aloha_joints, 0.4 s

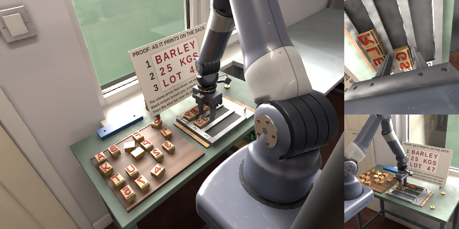R joints 22 49 103 0 28 68, 418 -146 50, 0 0 -100, -100 0 0, 49. Torso joints 507. Base. Camera -56 364 621, 63 -46 -63, -64 -77 -8
[0.387, 0.851, 1.805, -0.003, 0.480, 1.184, 0.45, 0.507, 0.000, 0.000, 0.000]

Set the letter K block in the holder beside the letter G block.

[0.201, 0.767, 1.846, 0.002, 0.525, 1.351, 0.42, 0.507, 0.000, 0.000, 0.000]
